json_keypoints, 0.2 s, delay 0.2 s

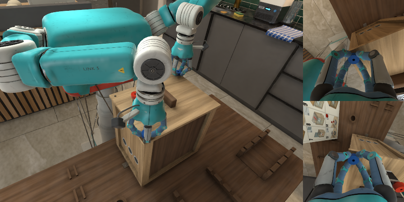R 536 -63 286, 0 -1 -100, -86 51 -1, 19, tips 0 -17 122, 16 0 122, 0 16 122, -16 0 122. L 329 209 286, 0 0 -100, 93 38 0, 19, tips 0 17 122, 16 0 122, 0 -16 121, -17 0 122. Base. Camera 769 -221 650, -61 43 -66, 52 85 7
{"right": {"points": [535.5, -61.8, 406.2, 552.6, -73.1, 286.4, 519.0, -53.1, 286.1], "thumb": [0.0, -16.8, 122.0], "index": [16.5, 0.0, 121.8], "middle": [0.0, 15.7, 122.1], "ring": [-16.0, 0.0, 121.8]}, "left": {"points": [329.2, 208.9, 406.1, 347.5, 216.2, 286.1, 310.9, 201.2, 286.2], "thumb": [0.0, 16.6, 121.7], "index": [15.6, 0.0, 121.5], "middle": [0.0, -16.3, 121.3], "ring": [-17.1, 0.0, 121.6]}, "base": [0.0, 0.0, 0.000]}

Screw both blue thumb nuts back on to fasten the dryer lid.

{"right": {"points": [536.2, -62.0, 405.8, 537.3, -75.9, 286.0, 535.3, -51.3, 285.6], "thumb": [0.0, -2.3, 114.5], "index": [-5.2, 0.0, 109.5], "middle": [0.0, -6.3, 109.4], "ring": [5.8, 0.0, 109.3]}, "left": {"points": [328.7, 208.4, 404.9, 340.0, 201.5, 285.0, 318.7, 214.4, 284.8], "thumb": [0.0, 4.0, 115.0], "index": [-5.3, 0.0, 108.6], "middle": [-1.0, 2.5, 110.6], "ring": [2.4, 0.0, 110.9]}, "base": [0.1, 0.0, 0.000]}
